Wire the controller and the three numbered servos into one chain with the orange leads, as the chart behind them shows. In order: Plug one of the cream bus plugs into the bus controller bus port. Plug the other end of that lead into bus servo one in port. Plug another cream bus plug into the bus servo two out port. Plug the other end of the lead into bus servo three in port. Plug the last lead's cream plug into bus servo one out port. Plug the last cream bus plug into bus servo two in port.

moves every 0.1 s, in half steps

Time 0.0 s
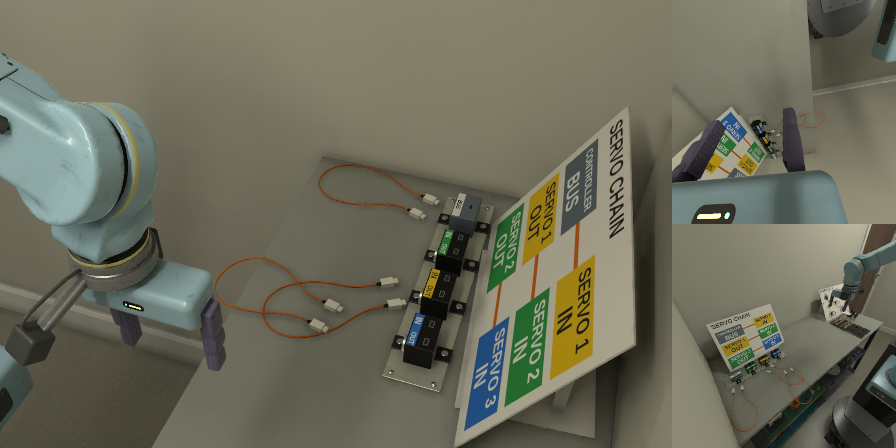C544 R456637348500600500406501533072e384553367

hold
R499500496 B501500500
R496500491 B504500500
R494500485 B508500500
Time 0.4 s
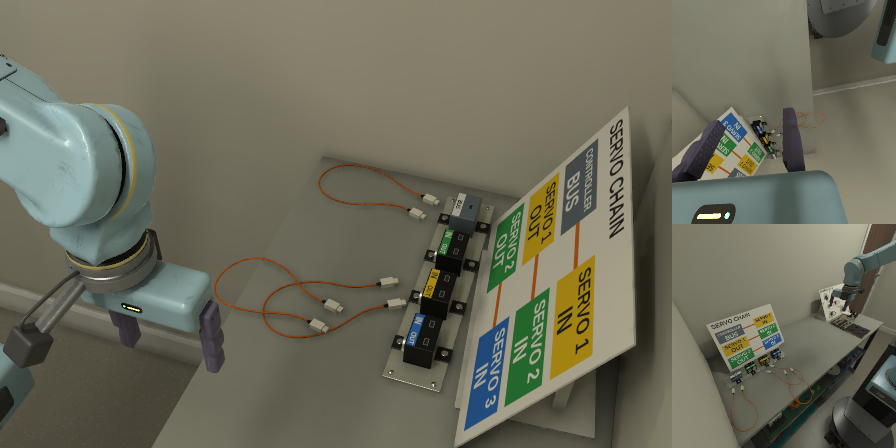C544 R456637347500600500406501533072e385553368

R493500483 B510500500
R495500483 B510500500
R497500486 B508500500
R498500494
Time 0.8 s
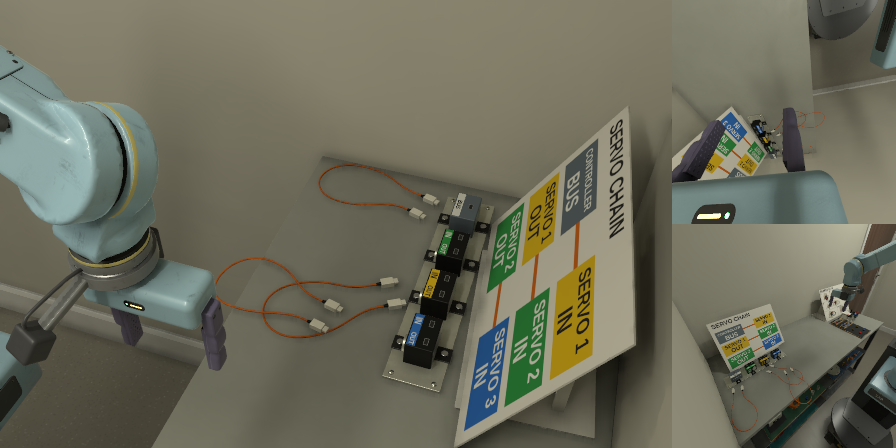C544 R457637348500600500406501533072e386553371

hold
R501500502 B499500498
R502500506500498500500 B500500496
R502500510500496500500 B500500494
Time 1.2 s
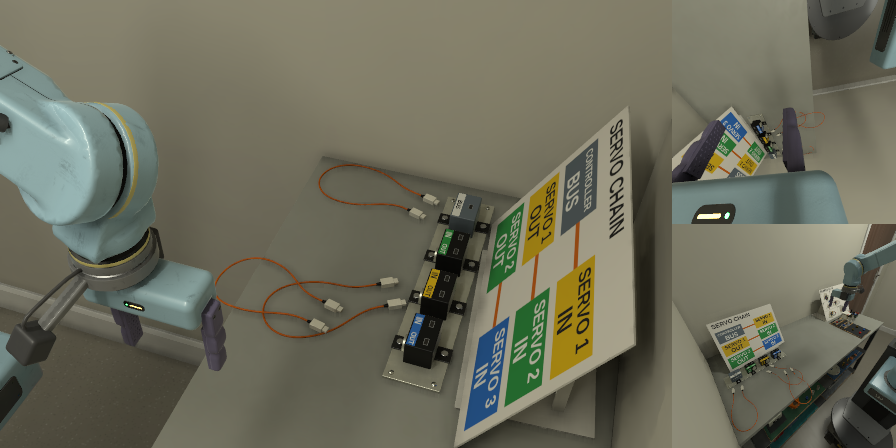C544 R457637348500600500406501533072e386552371

R500500511 B500500492
R501500513500496500500 B500500490
R502500516500494500500 B500500489
R503500518500494500500 B500500488
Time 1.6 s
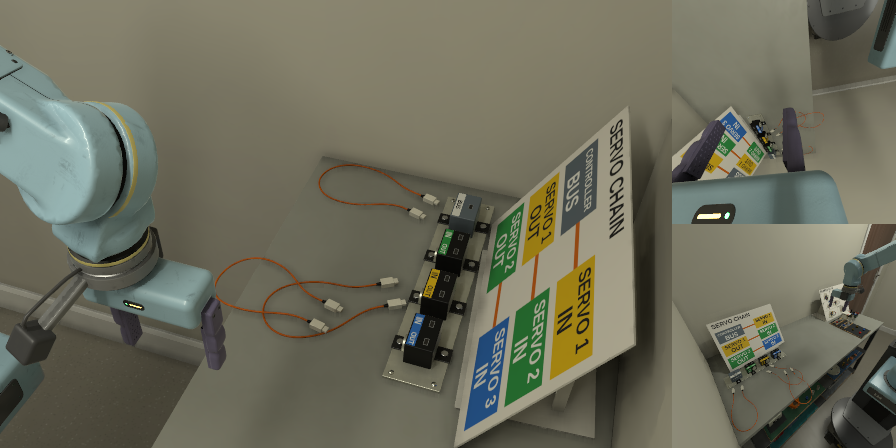C544 R456637348500600500406501533072e386552371

R503500518500496500500 B500500486
R504500520500494500500 B500500484
R503500523500492500500 B500500483
R503500525500492500500 B500500482
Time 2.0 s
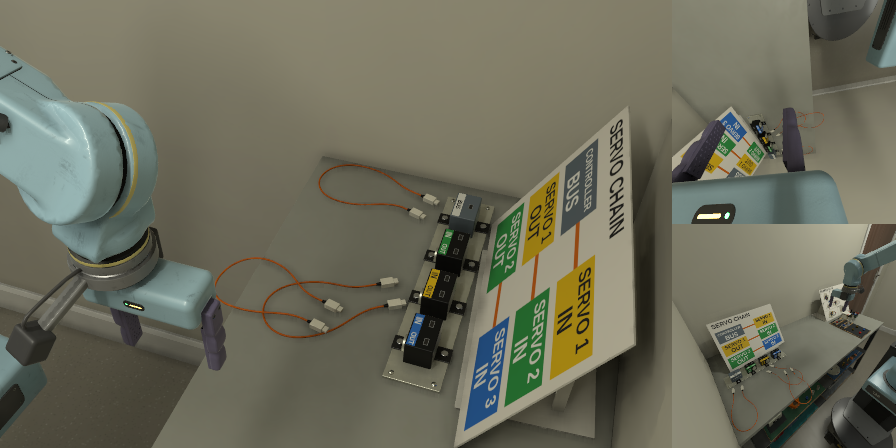C544 R456637348500600499406501533072e386552371

R502500527500492500500 B500500481
R502500527500492500500 B500500480
R503500529500492500500 B500500479
R506500530500492500500 B500500478
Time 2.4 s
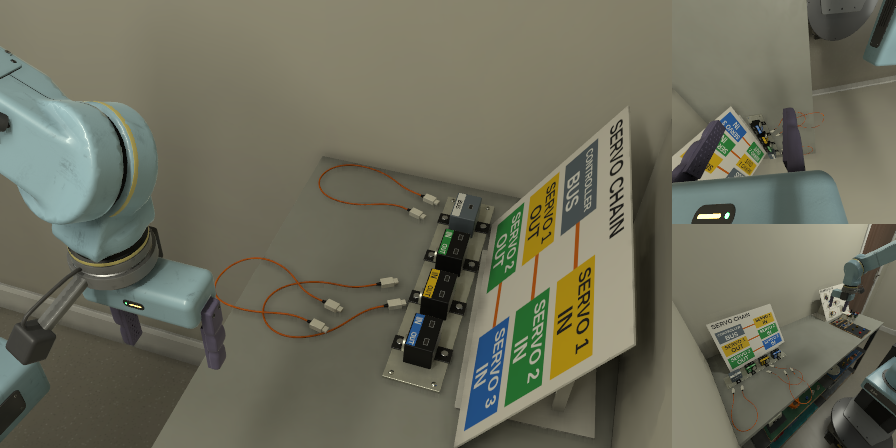C544 R456637348500600499406501533072e385552370

R504500531500492500500 B500500477
R504500531500490500500 B500500477
R505500533500490500500 B500500476
R505500533500490500500 B500500476
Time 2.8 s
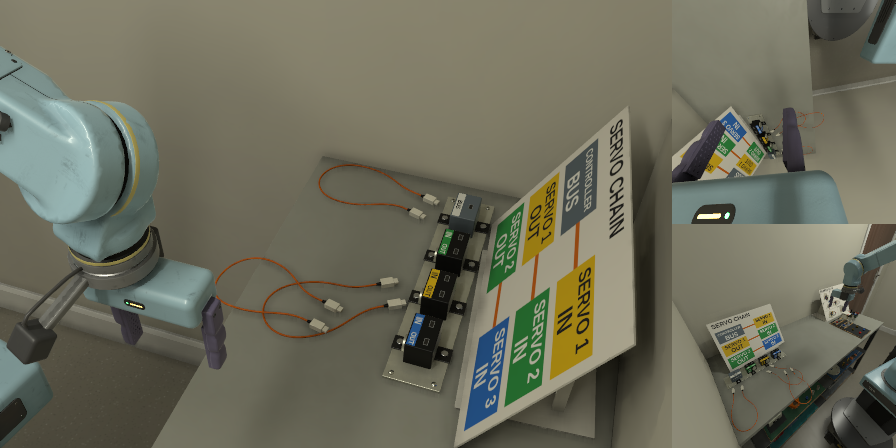C544 R456637348500600499406501533072e385552370

R504500531500490500500 B500500476
R504500531500490500500 B500500476
R505500533500492500500 B500500476
R505500533500492500500 B500500476
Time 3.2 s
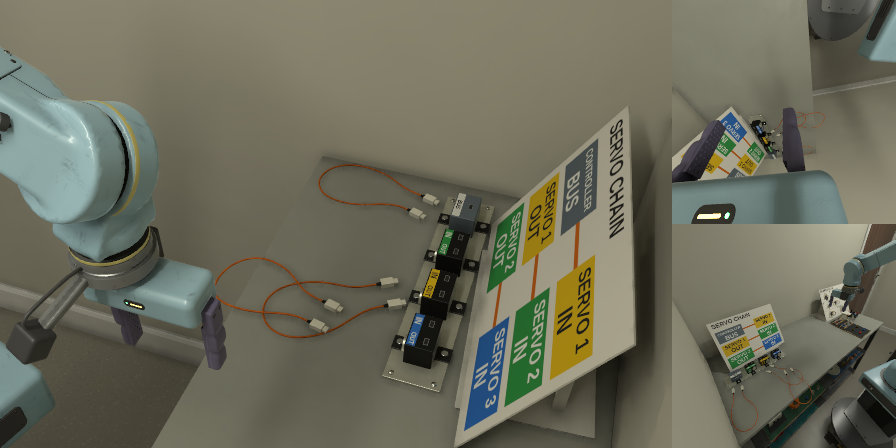C544 R456637348500600499406501533072e385552369

R504500531500490500500 B500500477
R503500529502490499500 B500500477
R503500529502492499500 B500500478
R503500529500492500500 B500500479
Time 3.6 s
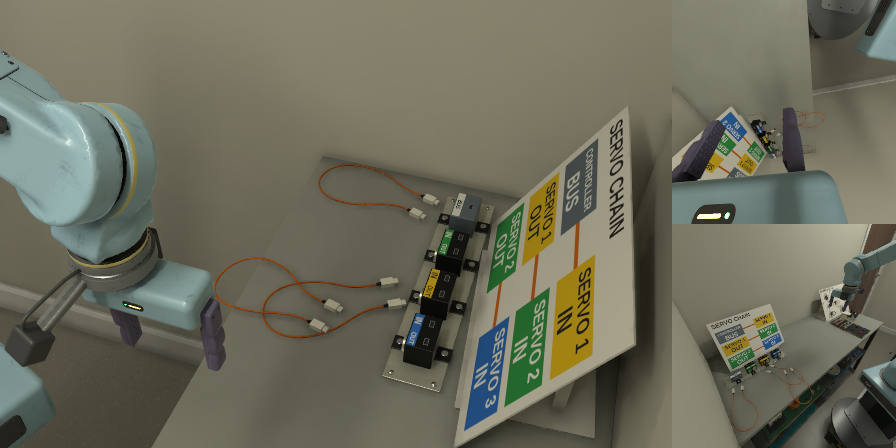C544 R456637348501600500406501533072e385552369

R505500528500492500500 B500500480
R504500526500492500500 B500500481
R503500525500492500500 B500500482
R503500523500494500500 B500500483
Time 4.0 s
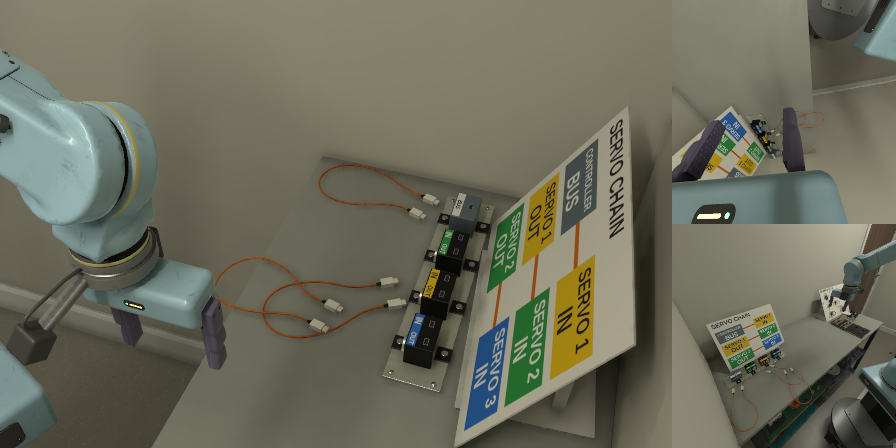C544 R456637348501600500406501533072e385551368

R502500521500494500500 B500500484
R503500518500494500500 B500500486
R502500516500496500500 B500500488
R502500514500496500500 B500500489
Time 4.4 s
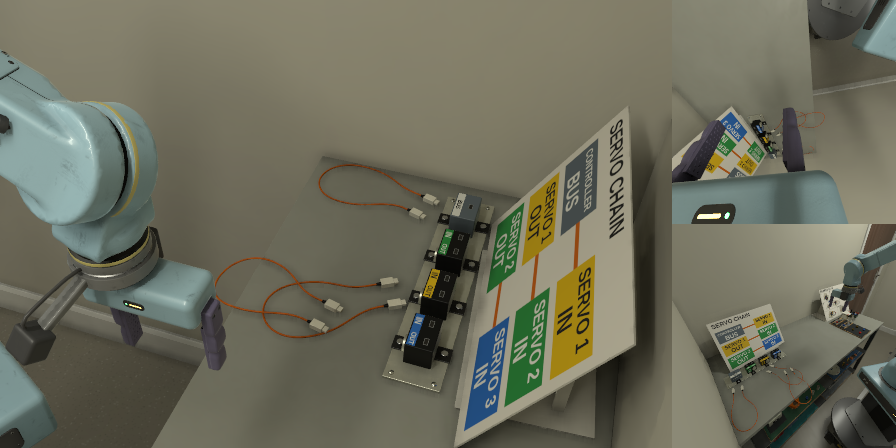C544 R456637348501600499406501533072e385551368

R501500513500496500500 B500500491
R501500508 B500500493
R500500506500498500500 B500500494
R500500506 B500500496
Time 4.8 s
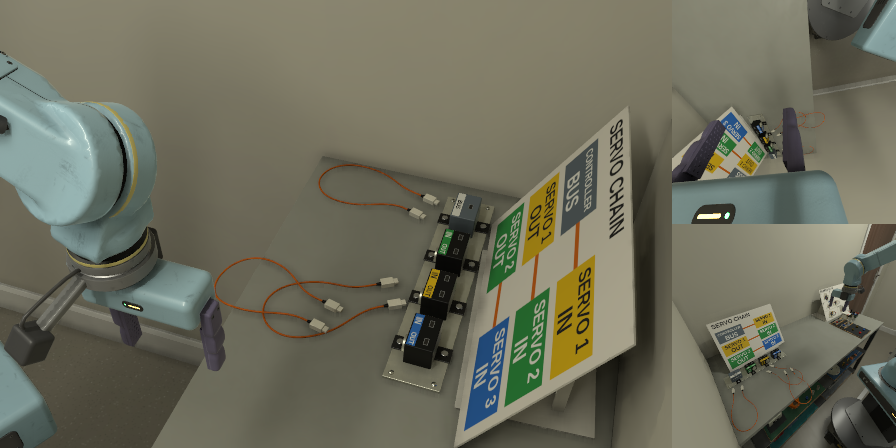C544 R456637348501600499406501533072e385551368

B500500498
hold
hold
R508514520499512496460
R517528543497526493460
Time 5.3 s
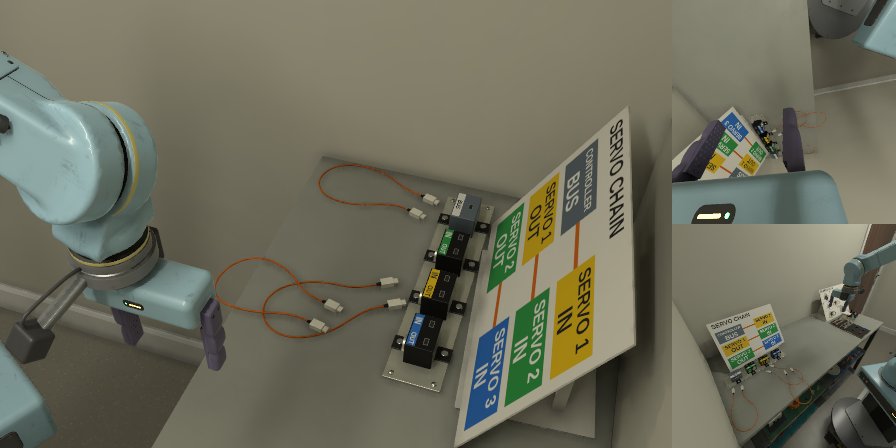C544 R457638349502600499407502537071e385551368

R522538560496536491460
R526544569497542488463
R526546571498542486500
R526546571498542486500
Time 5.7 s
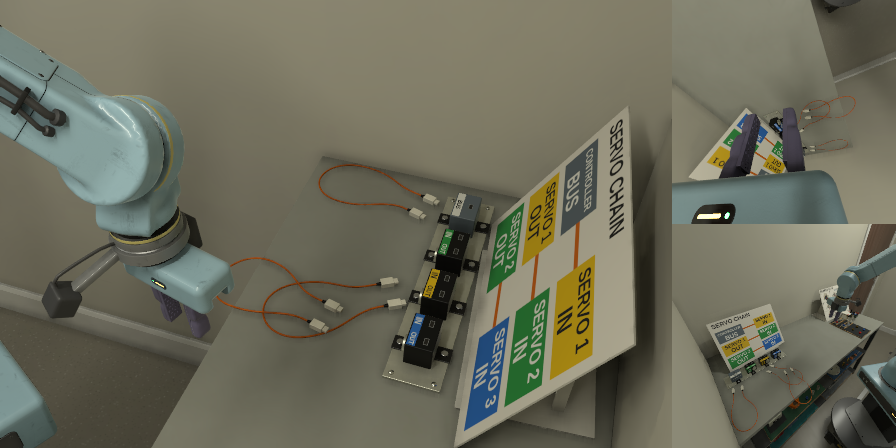C544 R462647364510599495422510562025e389552370

R525544568498542486500
R527542567500540485500
R523542564500540485500
R523542564500540485500
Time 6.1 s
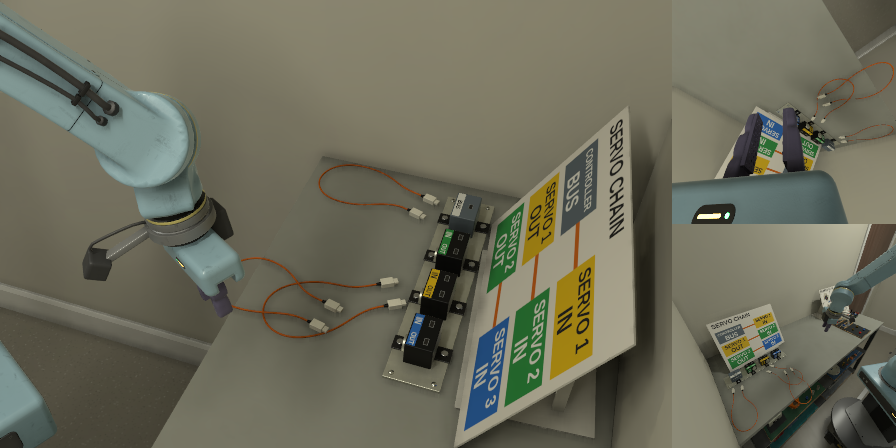C544 R468657378519598491446518582025e397554373

R523540564503538486500
R525542563505540485500
R525542563504540483500
R527544567506540483500
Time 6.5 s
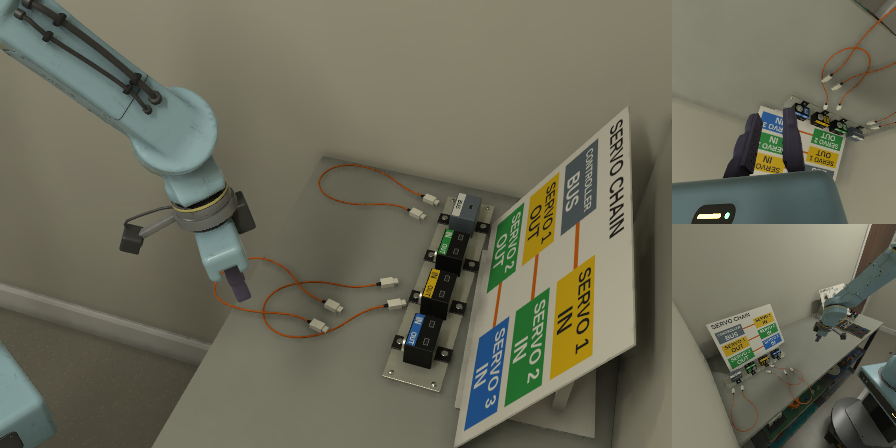C544 R473666392526596487474520595025e407557383

R528546571507540480500
R529548568507542480500
R531552572509544479500
R535558576512546476500
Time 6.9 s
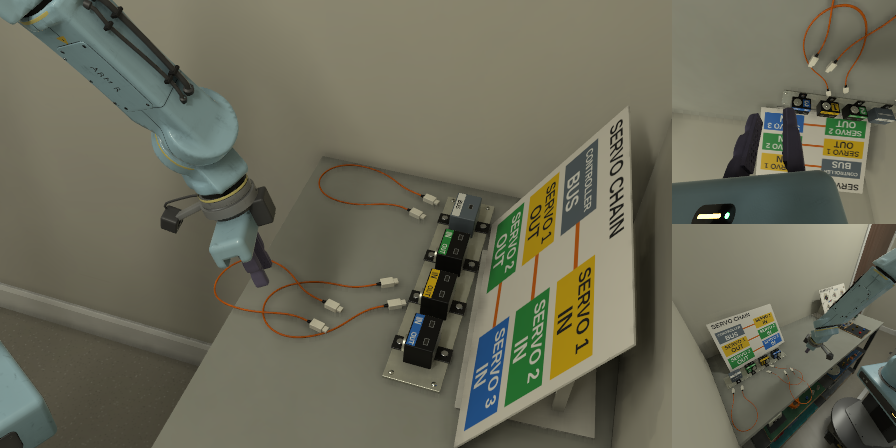C544 R480677408535592483508515599025e414565403

R538562578512546476500
R541566576514546475500
R543568565513538480500
R538562547508520488500
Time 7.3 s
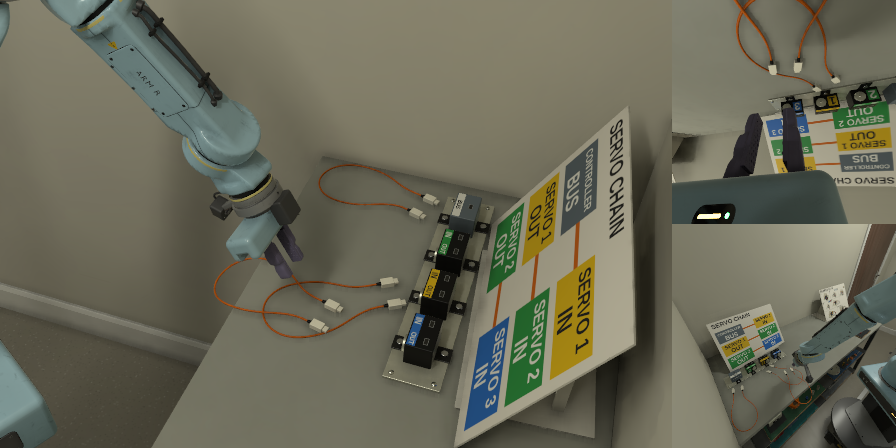C544 R488691424544587479540502592025e417582429

R531548524
R521532509
R512518502500500500500
hold
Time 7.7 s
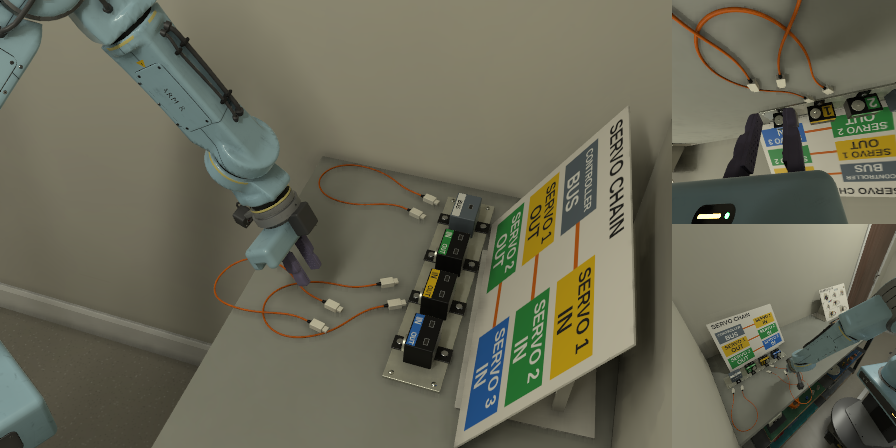C544 R493699428545587479542500591025e421590434

hold
R500500500
hold
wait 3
R507514497500506500500
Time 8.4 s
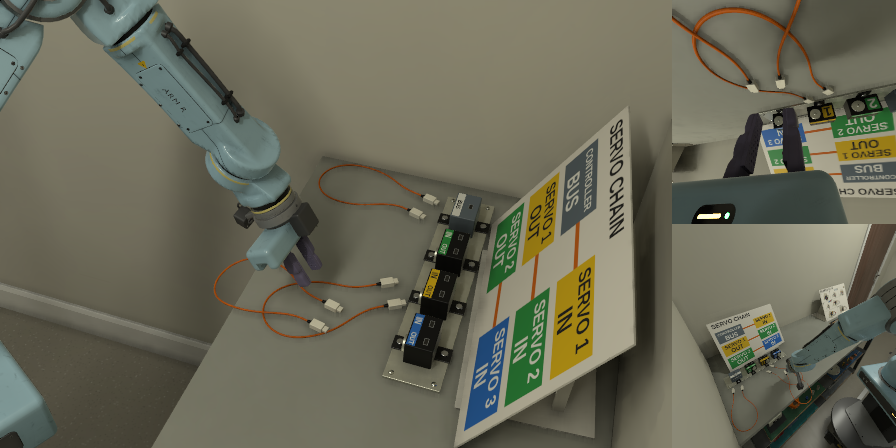C544 R493699428545587479543500590025e421590434

R516530496500510500500
R524546495500514500500
R525550492500514500500
R521546494500510500500e534540504
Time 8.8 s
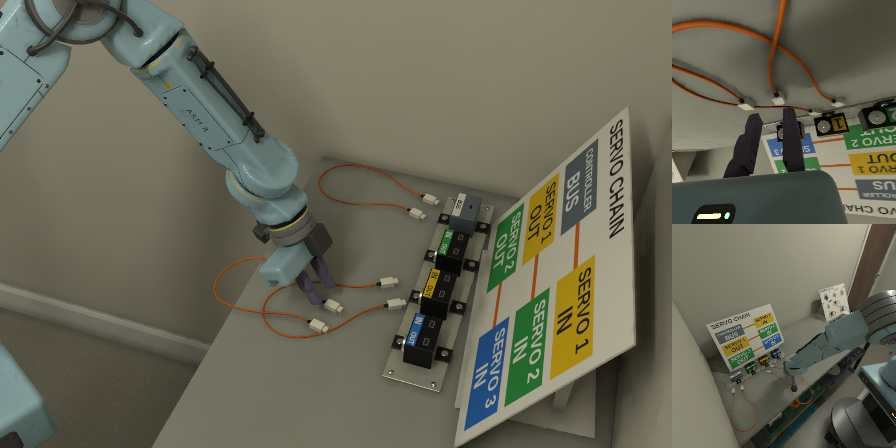C544 R498709427543587474552500586025e427598437

R515534494e526528500
R509522496e514520503
R504514499e506512504
Re503504501
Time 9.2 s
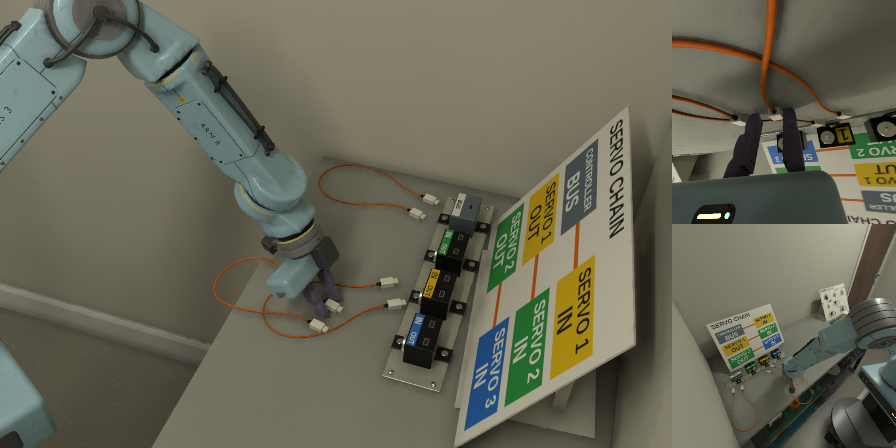C544 R500713426543587474552500585025e431603438

hold
hold
R500500500500500500475
hold
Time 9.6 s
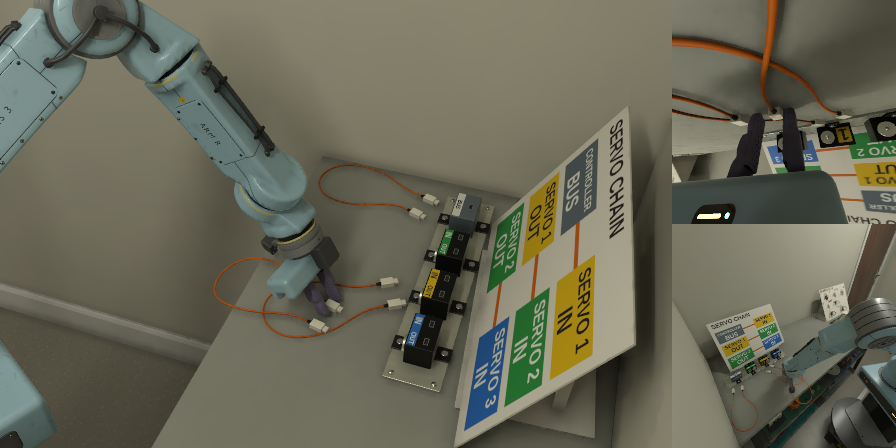C544 R500713426543587474552500585017e431603438

hold
hold
hold
hold
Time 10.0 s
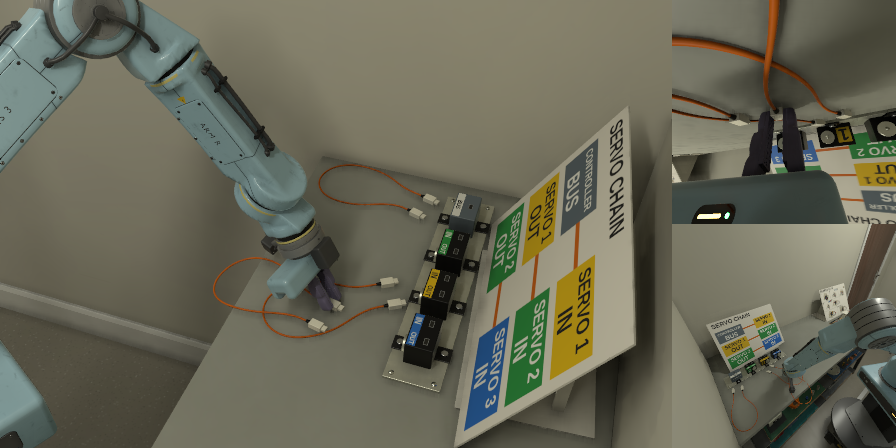C544 R500713426543587474552500585012e431603438

hold
hold
hold
hold
